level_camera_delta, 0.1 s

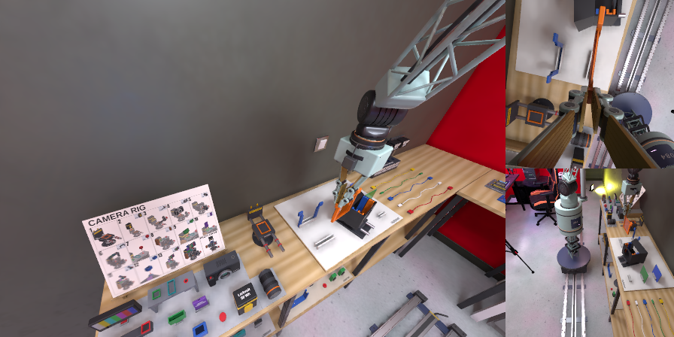R 328 481 451, -1 100 0, 54 0 -84, 8. Base. Camera 815, 0 60 80, 100 0 0

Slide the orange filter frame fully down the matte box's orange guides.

R548483521500497499493 B500500500
